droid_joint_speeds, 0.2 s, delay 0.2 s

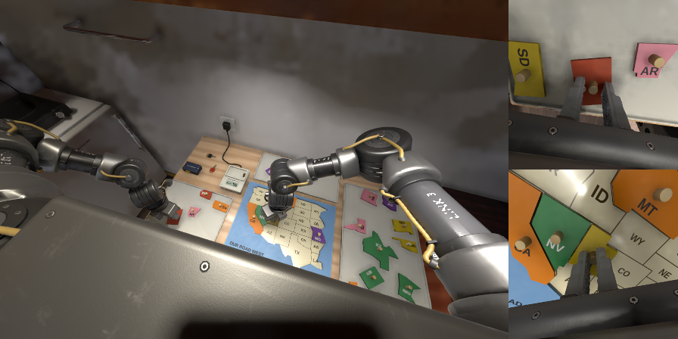R joints 76 -6 -120 97 -64 -18 -30, 362 2 33, 1 0 -100, 68 -74 1, 10. L joints 67 69 -123 125 -45 -35 -53, 254 412 29, 0 0 -100, -11 -99 0, 24. Torso joints 803. Base. Camera 119 20 727, 53 15 -83, 27 -96 0

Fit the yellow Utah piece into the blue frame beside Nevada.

[0.01, 0.00, 0.00, 0.00, 0.00, 0.01, -0.04, 0.78, 0.00, 0.00, 0.00, -0.01, 0.01, 0.00, -0.01, 1.00, 0.000, 0.000, 0.000, 0.00]
